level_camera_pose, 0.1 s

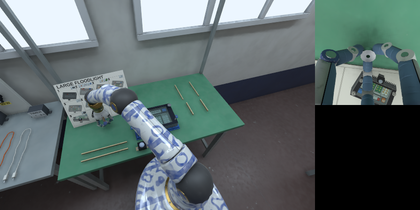R -345 767 485, -1 100 1, -100 -1 -3, 20, tips 0 -16 147, 16 9 146, -17 10 147. Base. Camera 1605, 0 77 64, 100 0 0
R414692371499600501400499497020t500500500i500500500m500500500 B500500500

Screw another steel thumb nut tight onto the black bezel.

R420682372499600500401499486006t500508496i490494495m512492494
